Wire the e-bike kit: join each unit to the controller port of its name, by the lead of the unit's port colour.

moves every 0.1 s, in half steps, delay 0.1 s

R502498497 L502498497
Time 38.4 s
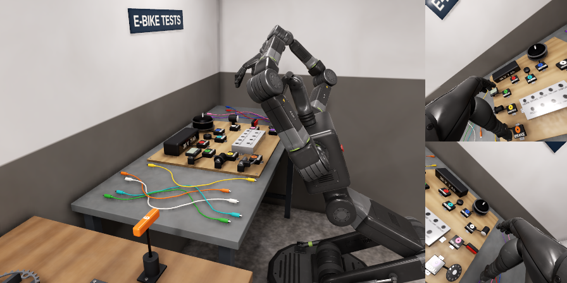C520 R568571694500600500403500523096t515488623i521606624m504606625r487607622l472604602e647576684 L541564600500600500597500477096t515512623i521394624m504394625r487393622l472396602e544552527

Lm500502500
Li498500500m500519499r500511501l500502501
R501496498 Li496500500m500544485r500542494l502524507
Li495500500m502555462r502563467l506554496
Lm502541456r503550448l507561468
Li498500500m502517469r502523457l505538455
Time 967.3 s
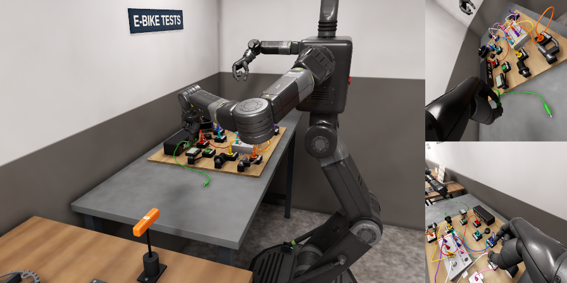C520 R537574694509582443401500484013t515528624i515566625m506543574r490540566l479539559e627536696 L481604545484599504486501401001t515465624i516443625m507455563r490458556l478458551e524560454

L562492578495500459500e454528563
L561496579494500458500e454524568
L554498582494498458500
L546502587494498461500
L538510589496500462500
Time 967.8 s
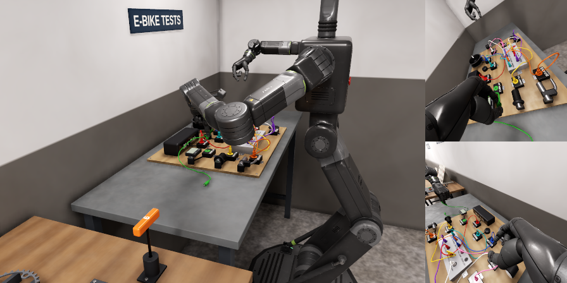C520 R537574694509582443401500484013t515528624i515566625m506543574r490540566l479539559e627536696 L496603565519598499487501401001t515465624i516443625m507455563r490458556l478458551e513567472

L530514593496500462500
L522520595496498462500
L512522596496498466500
L494528591497498472500
L471528586498498477500t502485495i503515495
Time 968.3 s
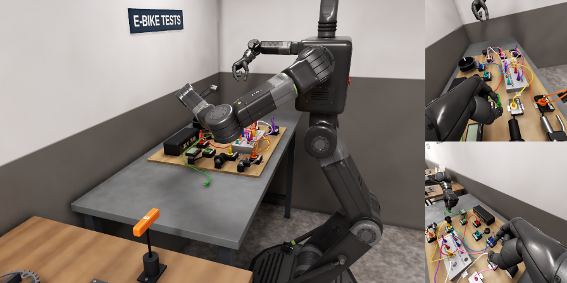C520 R537574694509582443401500484013t515528624i515566625m506543574r490540566l479539559e627536696 L501608588547588495488501401001t515465624i516443625m507455563r490458556l478458551e507574497

L446532572500498486500t502482493i503518493
L432534558t503479491i504521491
L436544540500500500500t503476490i504524489
L453554525t503474488i505527487
L473554509t504472487i506528485e503494547
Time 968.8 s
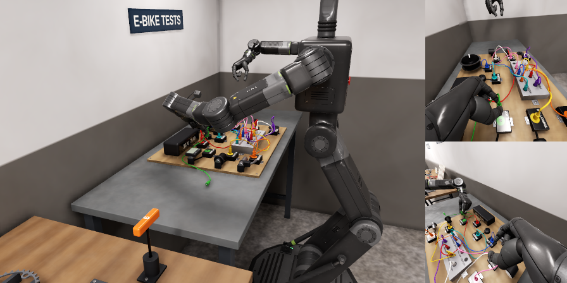C520 R536574694509582443401500484013t515528624i515566625m506543574r490540566l479539559e627536696 L488618602553584494488501401000t515464623i517443625m507455563r490458556l478458551e506573521

L487542501e503496525
L494522498501498503500t504474488i505528486e500496512
Lt503481493i504520492m500500499r500499499l500500499
L499500497t502489496i502513495
hold
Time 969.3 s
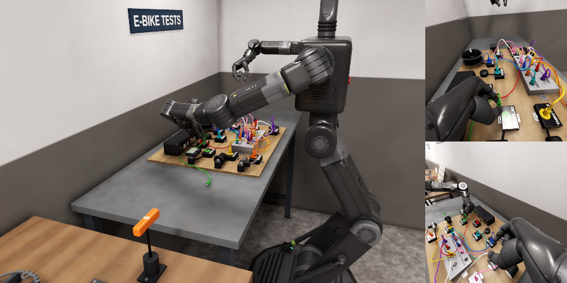C520 R537574694509582443401500484013t515528624i515566625m506543574r490540566l479539559e627536696 L487624603553585495489501401001t515465623i516443626m507455562r490457556l478458550e507573525

hold
Lt502487496i502513495
hold
hold
hold
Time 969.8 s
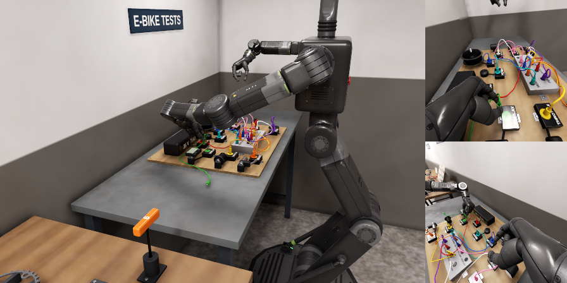C520 R537574694509582443401500484013t515528624i515566625m506543574r490540566l479539559e627536696 L486624602552585495489501401001t515466624i516443625m507455562r490457555l478458550e507573524

hold
hold
L500498496
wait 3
L508502491500500496500
L514506483501500491500
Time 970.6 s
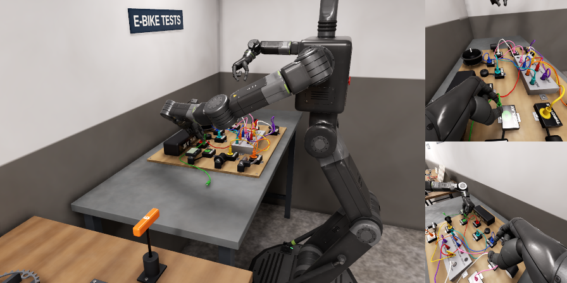C520 R537574694509582443401500484013t515528624i515566625m506543574r490540566l479539559e627536696 L487625602554584495489501401001t515466624i516443625m507455562r490457555l478458550e507573524

L517510478500500488500
L516512479500500488500
L511514486
L505514492
L502512497
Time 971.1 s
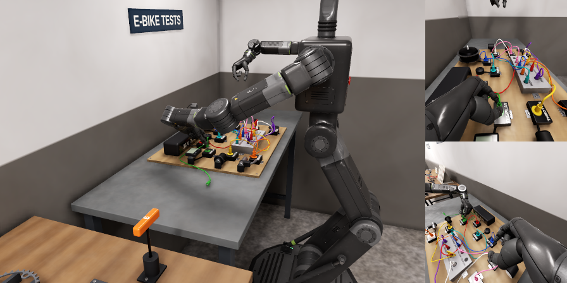C520 R537574694509582443401500484013t515528624i515566625m506543574r490540566l479539559e627536696 L490628598559581495489502401001t515466624i516443625m507455562r490457555l478458550e508576522

L501510498
L501508498
L502506497
L502504497
Lt501485495i502514495m500500501l501500501
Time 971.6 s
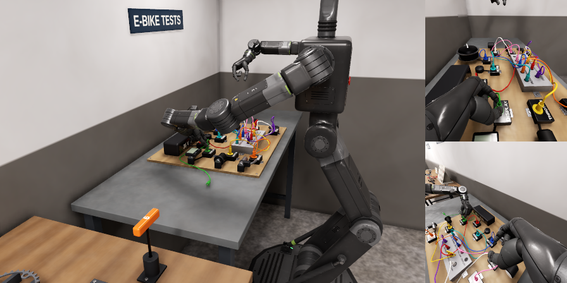C520 R537574694509582443401500484013t515528624i515566625m506543574r490540566l479539559e627536696 L490630598559581495489502401001t515466624i516443625m507455562r490457555l478458550e508577523

Lt501482494i503517493
Lt502479492i504520491
Lt502477491i504523490
Lt502474489i505525488
Lt503472487i506528486
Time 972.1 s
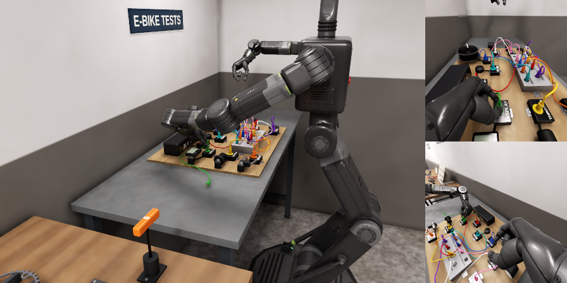C520 R537574694509582443401500484013t515528624i515566625m506543574r490540566l479539559e627536696 L490630598559581495489502401000t516465624i517443625m507455563r490457556l478458551e508576523

L500502496t504468485i506531483
L500506496t504468484i507532482
L502510494
L503512492
L503514492
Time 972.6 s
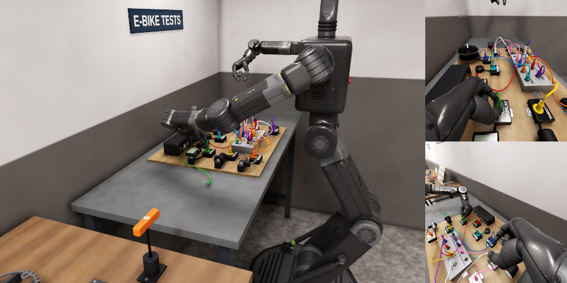C520 R537574694509582443401499484013t515528624i515566625m506543574r490540566l479539559e627536696 L490630598559581495489502401000t516464623i516443625m507455563r490457556l478458551e509577524

L501516491
L501518491
hold
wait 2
L503506495
L504500498t502469485i507533481
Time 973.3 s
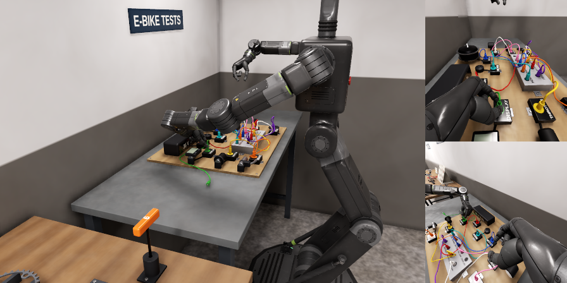C520 R537574694509582443401499484013t515528624i515566625m506543574r490540566l479539559e627536696 L490631598559581496489503401000t516464623i516443625m507455563r490457556l478458551e509577524

hold
hold
hold
L501498498
hold
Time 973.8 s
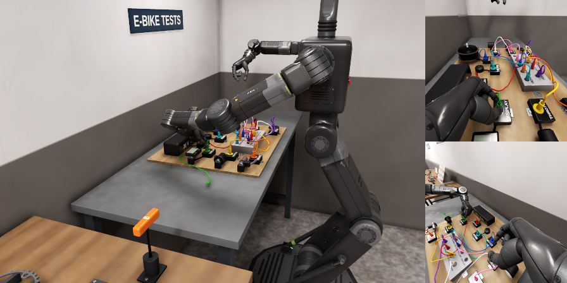C520 R537574694509582443401500484013t515528624i515566625m506543574r490540566l479539559e627536696 L490631599559581495489502401000t516464623i516443625m507455563r490457556l478458551e509577524

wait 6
Lt502470485i507532482
Lt501485495i503516494
L502500497t501500500i501500500
L503502495t500501500i500499500
Lt500501500i499499500
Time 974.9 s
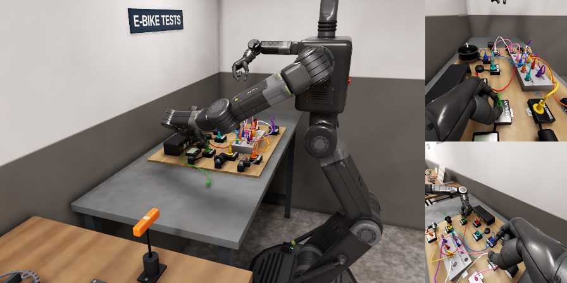C520 R537574694509582443401500484013t515528624i515566625m506543574r490540566l479539559e627536696 L490631599559581495489502401002t516465624i517442626m507455563r490457556l478458551e509577524

Lt499502499i499499499
Lt499503499i499498499
Lt500503500i500497500
Lt500501500i500498500
Lt500501501i500498500m500500503r500501502l500500502
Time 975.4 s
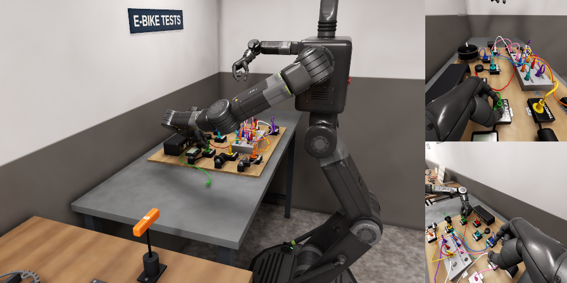C520 R537574694509582443401500484013t515528624i515566625m506543574r490540566l479539559e627536696 L490631598559581495489501401007t515469623i516438625m507455563r490457556l478458551e509577523

Lm500502507r500502506l501502505
Lm500501504r500502504l500501503
Lm500502505r500502506l501502505
Lm500501504r500501505l500500503
Ll500500502
